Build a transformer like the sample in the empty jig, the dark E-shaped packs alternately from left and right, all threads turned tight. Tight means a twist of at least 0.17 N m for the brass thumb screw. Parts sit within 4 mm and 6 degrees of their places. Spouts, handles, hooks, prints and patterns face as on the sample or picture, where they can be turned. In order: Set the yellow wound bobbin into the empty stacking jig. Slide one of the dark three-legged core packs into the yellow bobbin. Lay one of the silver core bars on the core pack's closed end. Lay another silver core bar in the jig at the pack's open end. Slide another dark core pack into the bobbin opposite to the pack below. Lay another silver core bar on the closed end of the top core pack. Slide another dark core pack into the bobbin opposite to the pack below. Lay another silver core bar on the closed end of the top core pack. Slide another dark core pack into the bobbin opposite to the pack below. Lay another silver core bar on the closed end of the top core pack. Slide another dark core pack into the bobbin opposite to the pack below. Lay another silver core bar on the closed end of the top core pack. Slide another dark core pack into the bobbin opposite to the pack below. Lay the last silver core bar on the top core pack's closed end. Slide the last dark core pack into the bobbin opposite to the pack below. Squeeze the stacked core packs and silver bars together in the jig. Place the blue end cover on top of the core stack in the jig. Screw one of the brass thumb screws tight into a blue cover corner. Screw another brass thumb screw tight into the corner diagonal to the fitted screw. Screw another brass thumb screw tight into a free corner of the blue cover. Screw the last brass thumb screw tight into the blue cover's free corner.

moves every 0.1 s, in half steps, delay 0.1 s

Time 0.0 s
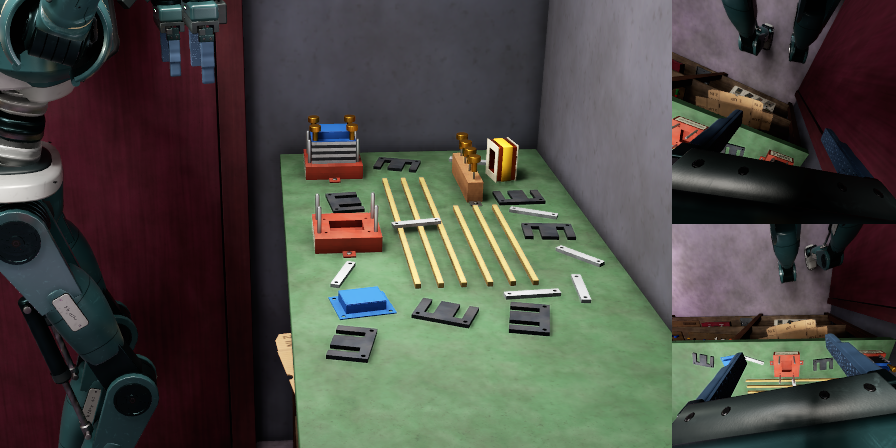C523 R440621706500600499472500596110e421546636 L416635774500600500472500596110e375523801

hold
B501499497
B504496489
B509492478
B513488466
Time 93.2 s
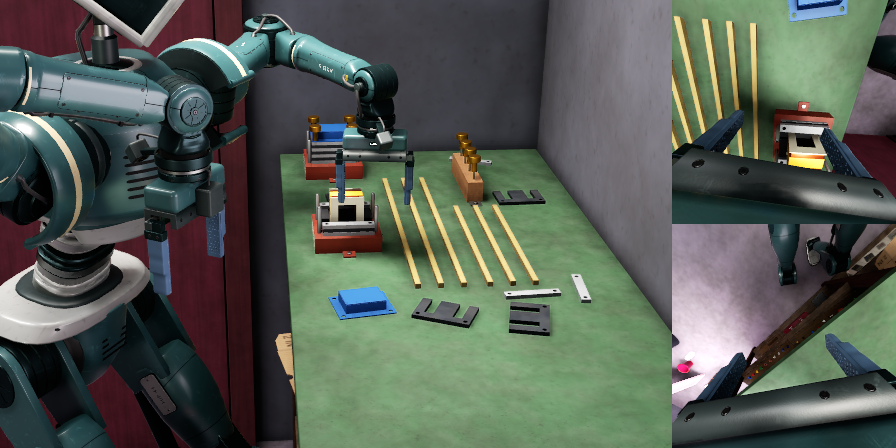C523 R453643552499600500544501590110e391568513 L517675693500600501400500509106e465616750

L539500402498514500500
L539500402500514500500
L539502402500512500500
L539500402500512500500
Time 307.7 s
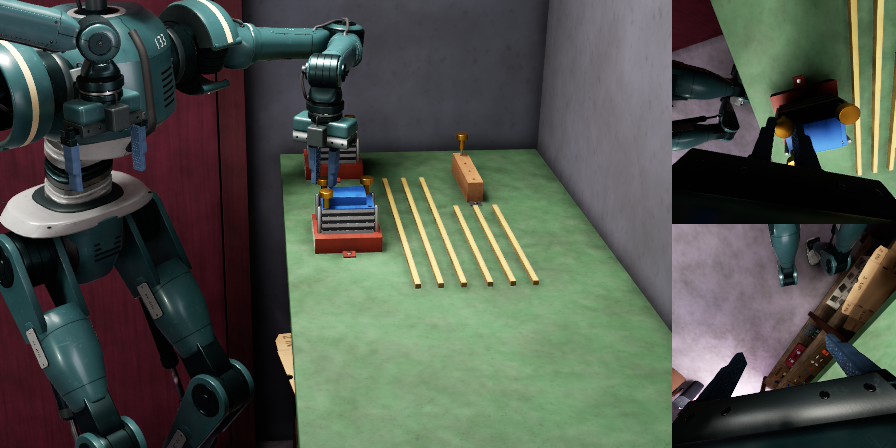C523 R411643635499600500565500576110e342568613 L494677721499600502591502460023e502627794

L500500500498596502500
L500500500498610504500
L500500500498618504500e500494500
L500500500498620504500
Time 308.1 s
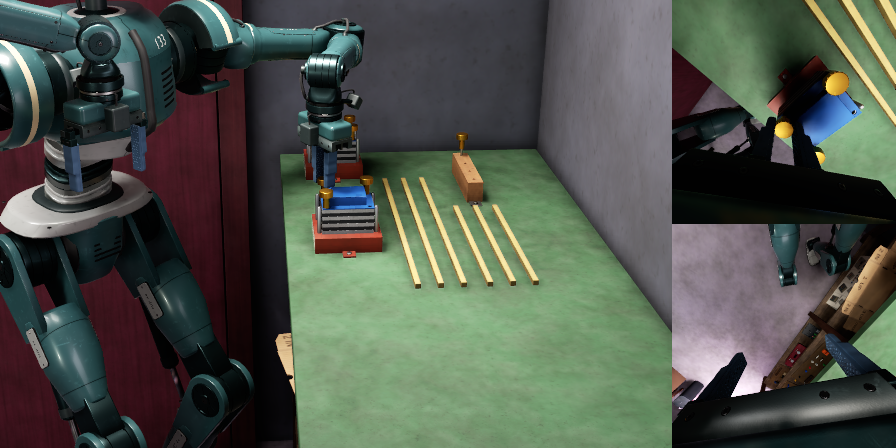C523 R411643635499600500565500576110e342568613 L493677721499600502550502413023e502628794

L500500500498620504500
L500500500498616502500
L500500500500456498500
hold
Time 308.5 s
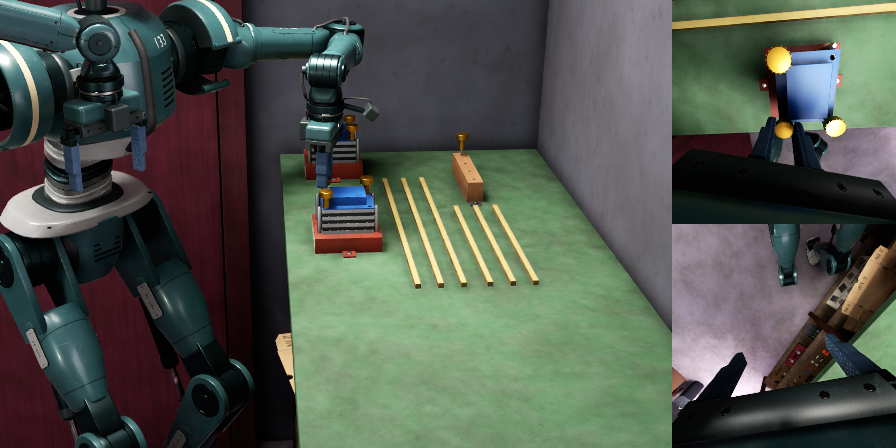C523 R411643635499600500565500576110e342568613 L494677721499600502469502405024e502627794

hold
hold
hold
L500500500502520500500
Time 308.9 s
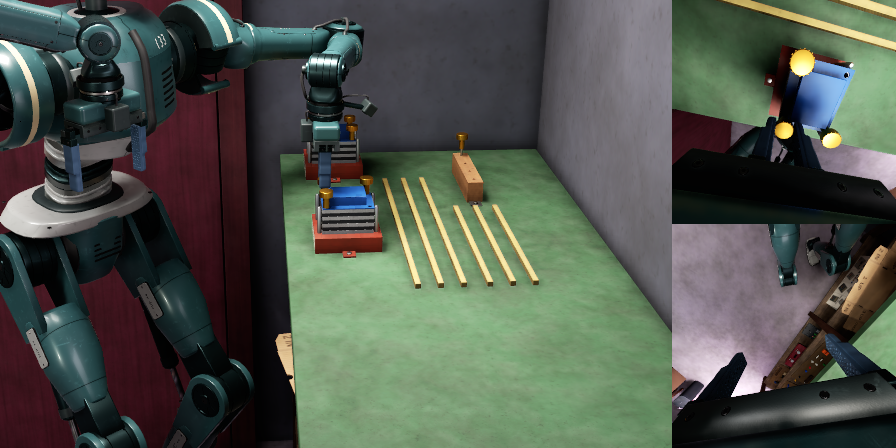C523 R411643635499600500565500576110e342568613 L494677721499600502508502400023e502627794

L500500500502542500500
L500500500500560502500
L500500500500568502500
L500500500500560502500
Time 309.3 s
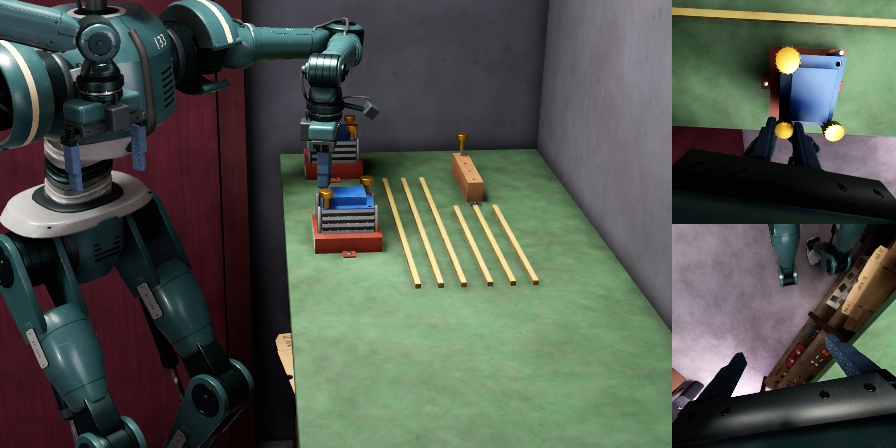C523 R411643635499600500565500576110e342568613 L494677721499600502484502401023e502627794

L500500500500544500500
L500500500500526500500
hold
hold
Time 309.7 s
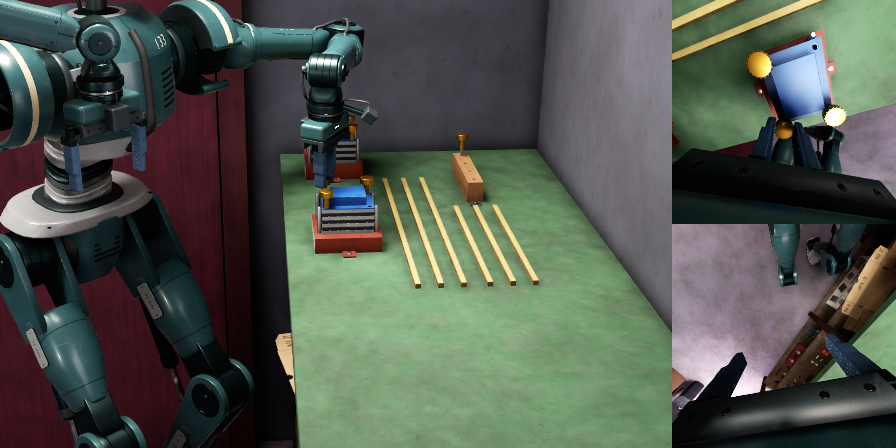C523 R411643635499600500565500576110e342568613 L494677721499600502455501411023e502627794

L500500500500504500514
hold
hold
hold
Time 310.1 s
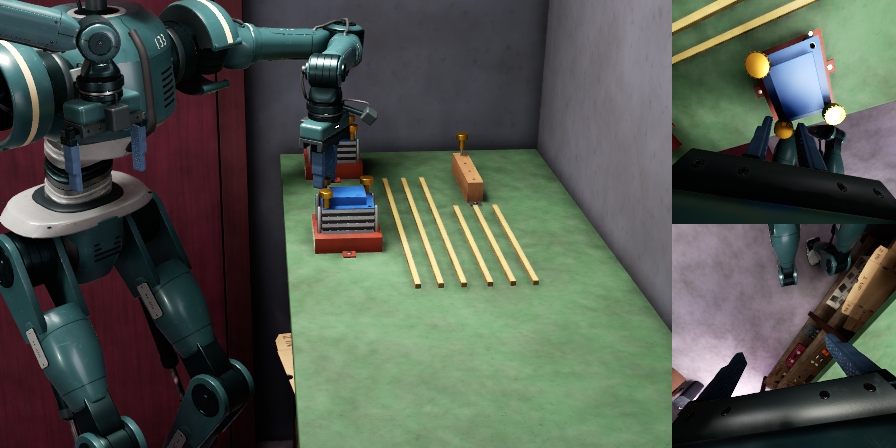C523 R411643635499600500565500576110e342568613 L494677721499600502453501412037e502627794

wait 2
L500498500
L500484500
L500468500
L498448500
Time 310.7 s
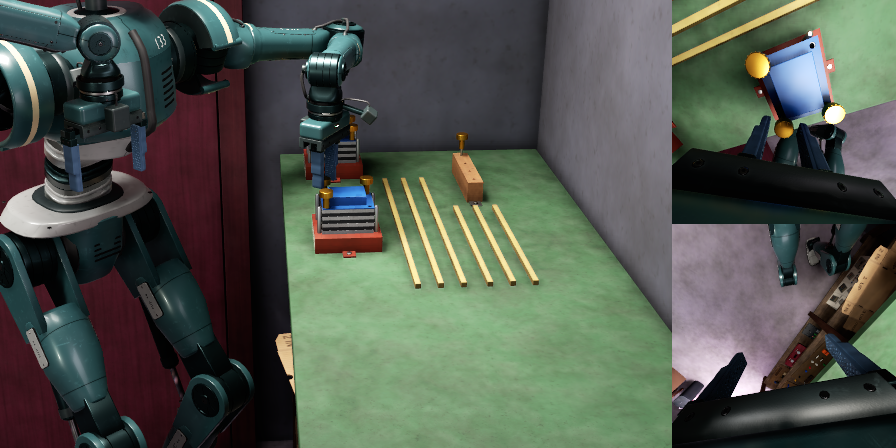C523 R411643635499600500565500576110e342568613 L494676721499600502452501412037e502627794

L502432502e506476492
L512420514502488500500
L526414528502474500500
L545416545500460500500
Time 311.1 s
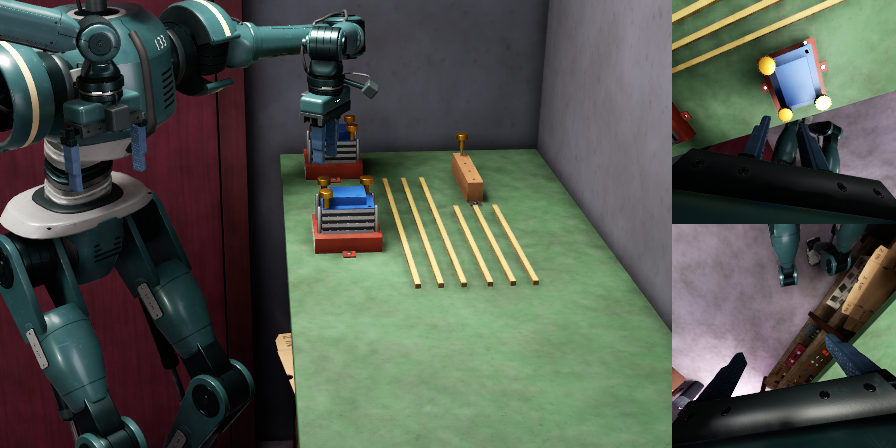C523 R411643635499600500565501576110e342568613 L494662722499600502455502411037e503623794

L557424561500448500500
L567440573500438498500
L571456577500432498500
L573478579500430500500
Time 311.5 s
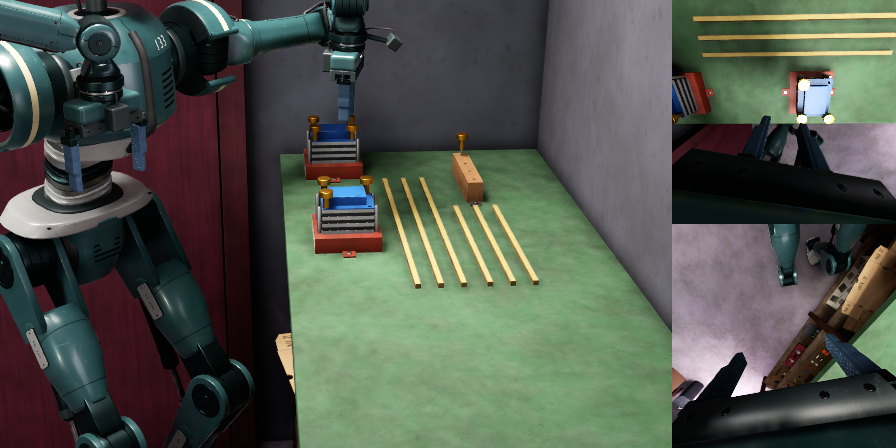C523 R411643635499600500565500576110e342568613 L507645736499600501496501400037e495618805

L575492579500430498500
L575500581502430498500
L573500581502432498500
L575500581500430498500
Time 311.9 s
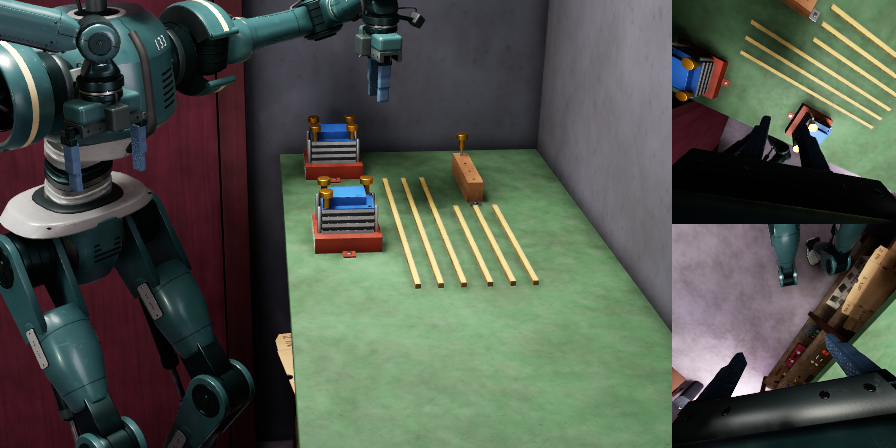C523 R411643635499600500565500576110e342568613 L521643751499600500540501408037e489617811

L575500579500430498500
L575500579502430498500
L575500579502432498500
L577502579502430498500
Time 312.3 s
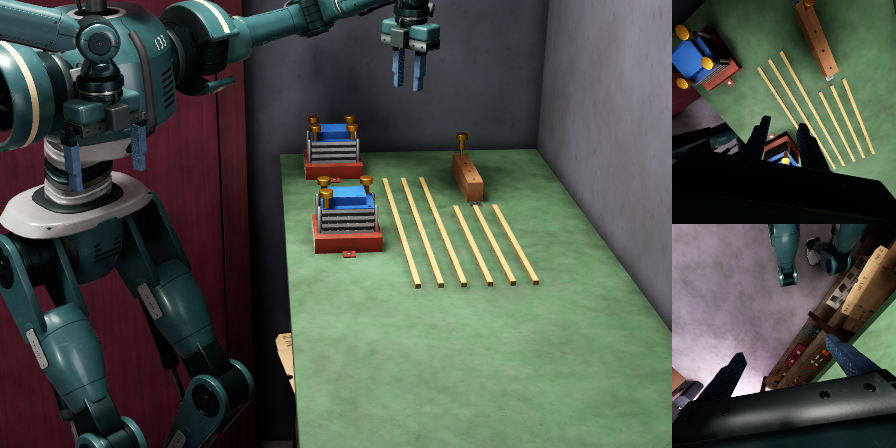C523 R411643635499600500565500576110e342568613 L536643768499600500580501440037e485616814

L577504581502430498500
L575516579502430498500
L575530579502432498500
L571552573502436498500
